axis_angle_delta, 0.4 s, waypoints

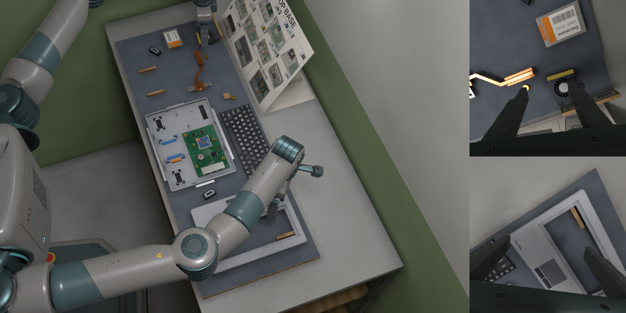R 746 51 970, 0 0 -100, -45 -89 0, 128. L 586 698 917, -2 -1 -100, -1 100 -1, 69. Base. Camera 525 -632 2510, 6 47 -88, 99 -11 1

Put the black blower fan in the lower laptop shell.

right position: 0.0 0.0 0.0; rotation: -0.25 0.50 0.83 0.9
left position: 0.6 3.2 -2.2; rotation: 0.06 -0.01 1.00 10.1
base: 0.0 0.0 0.0
